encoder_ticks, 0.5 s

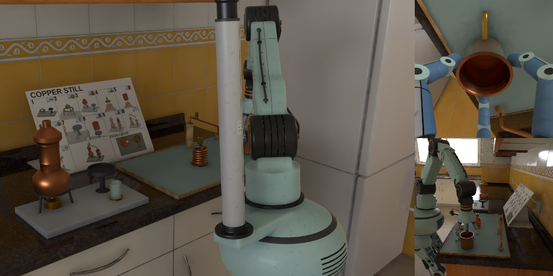R joints 46 35 91 5 50 -89, 379 -393 76, 0 -1 -100, 77 64 0, 70, tips 0 -43 147, 39 23 147, -36 21 147. Torso joints 302. Base. Camera -725 958 630, 67 -68 -31, -70 -71 3
2567,2442,3079,2109,2619,1039,70,0,-43,147,39,23,147,-36,21,147,302,0,0,2048

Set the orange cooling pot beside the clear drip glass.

2567,2440,3079,2109,2621,1039,51,0,-24,142,14,8,139,-13,7,139,302,0,0,2048
